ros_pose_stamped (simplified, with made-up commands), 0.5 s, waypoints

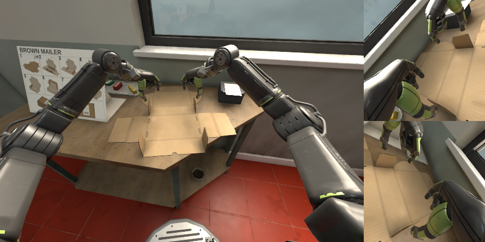R 635 -98 100, 11 9 -99, 73 67 14, 47, tips 15 4 124, 15 87 122, 7 44 75, -10 40 66, -21 39 59. L 634 83 101, 11 -12 -99, -71 69 -16, 47, tips 15 -4 124, 15 -87 123, 6 -43 74, -10 -40 66, -22 -40 60. Base. Head -5 44. Camera 105 -7 423, 72 -7 -69, -9 -100 0
right_pose: {position: {x: 0.6354, y: -0.0980, z: 0.0998}, orientation: {x: 0.399, y: 0.914, z: 0.062, w: 0.035}}
right_gripper: {position: 0.0467}
right_thumb: {thumb_x: 0.0155, thumb_y: 0.0036, thumb_z: 0.1241}
right_index: {index_x: 0.0146, index_y: 0.0868, index_z: 0.1223}
right_middle: {middle_x: 0.0065, middle_y: 0.0438, middle_z: 0.0746}
right_ring: {ring_x: -0.0097, ring_y: 0.0400, ring_z: 0.0661}
right_little: {little_x: -0.0209, little_y: 0.0388, little_z: 0.0593}
left_pose: {position: {x: 0.6343, y: 0.0833, z: 0.1007}, orientation: {x: -0.389, y: 0.918, z: -0.075, w: 0.027}}
left_gripper: {position: 0.0466}
left_thumb: {thumb_x: 0.0155, thumb_y: -0.0036, thumb_z: 0.1239}
left_index: {index_x: 0.0153, index_y: -0.0870, index_z: 0.1229}
left_middle: {middle_x: 0.0063, middle_y: -0.0435, middle_z: 0.0744}
left_ring: {ring_x: -0.0097, ring_y: -0.0402, ring_z: 0.0659}
left_little: {little_x: -0.0216, little_y: -0.0395, little_z: 0.0597}
base: {forward: 0.0000, left: 0.0000, turn_left: 0.000}
head: {pan: -0.092, tilt: 0.764}

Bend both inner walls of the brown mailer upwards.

right_pose: {position: {x: 0.5669, y: -0.2024, z: 0.0946}, orientation: {x: 0.227, y: 0.972, z: 0.053, w: 0.011}}
right_gripper: {position: 0.0295}
right_thumb: {thumb_x: 0.0148, thumb_y: 0.0158, thumb_z: 0.1095}
right_index: {index_x: 0.0158, index_y: 0.0768, index_z: 0.1073}
right_middle: {middle_x: 0.0065, middle_y: 0.0438, middle_z: 0.0736}
right_ring: {ring_x: -0.0106, ring_y: 0.0400, ring_z: 0.0662}
right_little: {little_x: -0.0211, little_y: 0.0387, little_z: 0.0594}
left_pose: {position: {x: 0.5689, y: 0.1903, z: 0.0950}, orientation: {x: -0.217, y: 0.974, z: -0.065, w: 0.010}}
left_gripper: {position: 0.0281}
left_thumb: {thumb_x: 0.0154, thumb_y: -0.0174, thumb_z: 0.1085}
left_index: {index_x: 0.0161, index_y: -0.0756, index_z: 0.1076}
left_middle: {middle_x: 0.0063, middle_y: -0.0435, middle_z: 0.0734}
left_ring: {ring_x: -0.0105, ring_y: -0.0402, ring_z: 0.0664}
left_little: {little_x: -0.0206, little_y: -0.0395, little_z: 0.0587}
